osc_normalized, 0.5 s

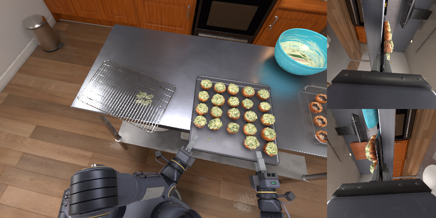R 370 -433 5, 98 19 0, 0 0 -100, 7. L 388 -183 5, 91 -41 0, 0 0 100, 7. Camera 150 -94 676, 45 9 -89, 21 -98 0

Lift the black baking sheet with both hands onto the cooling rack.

[0.003, 0.000, 0.244, -0.002, -0.038, -0.009, 1.00, 0.002, -0.005, 0.246, -0.003, -0.043, -0.001, 1.00]
